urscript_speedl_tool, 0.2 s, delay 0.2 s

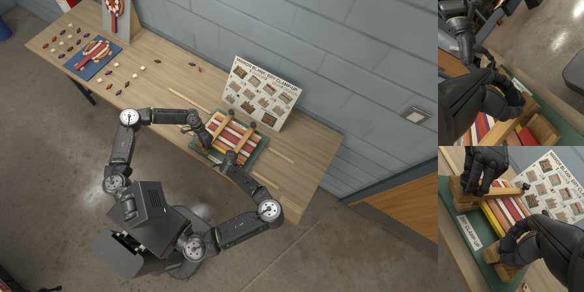R 44 1248 453, -1 100 -1, 19 1 98, 28, tips 11 19 104, 20 60 106, 5 60 105, -8 35 47, -18 35 42. L -80 1250 540, -1 100 1, -69 -1 73, 27, tips 14 -20 104, 21 -60 105, 5 -60 105, -8 -36 47, -18 -35 43. Base. Camera 1355, 0 92 39, 100 0 0

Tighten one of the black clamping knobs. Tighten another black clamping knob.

speedl(in_tool([0.001, -0.002, 0.003, 0.00, -0.02, -1.75]), a=5) # right
rq_move(158) # right
set_thumb([-0.006, -0.055, 0.011]) # right
set_index([0.006, 0.028, 0.005]) # right
set_middle([0.000, 0.033, 0.005]) # right
set_ring([0.000, -0.008, -0.001]) # right
set_little([0.000, 0.000, 0.000]) # right
speedl(in_tool([0.003, 0.005, -0.002, -0.01, 0.02, -1.74]), a=5) # left
rq_move(163) # left
set_thumb([0.002, 0.049, 0.010]) # left
set_index([0.004, -0.030, 0.005]) # left
set_middle([0.000, -0.026, 0.006]) # left
set_ring([0.000, 0.000, 0.000]) # left
set_little([0.000, 0.000, 0.000]) # left
set_base([0.000, 0.000, 0.00])
